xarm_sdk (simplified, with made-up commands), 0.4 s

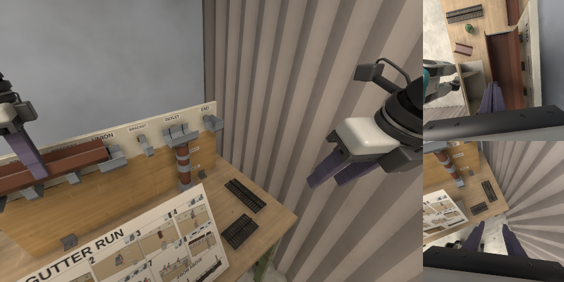R 386 -278 396, 35 0 -94, -1 -100 0, 52. L 498 357 378, -8 -5 -100, 86 50 -10, 1. Base. Camera 159 -10 658, 83 -9 -54, -11 -99 0
right.set_servo_cartesian([385.9, -277.8, 395.6, 179.9, -20.2, -0.3])
right.set_gripper_position(342)
left.set_servo_cartesian([498.5, 356.7, 377.6, -174.4, 0.1, 120.2])
left.set_gripper_position(8)
base.move(0.0, 0.0, 0.0)

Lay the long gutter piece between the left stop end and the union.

right.set_servo_cartesian([386.1, -277.9, 395.5, 179.9, -20.2, -0.3])
left.set_servo_cartesian([501.4, 360.0, 361.0, -174.6, 0.1, 120.2])
left.set_gripper_position(0)
base.move(0.0, -0.1, 0.0)
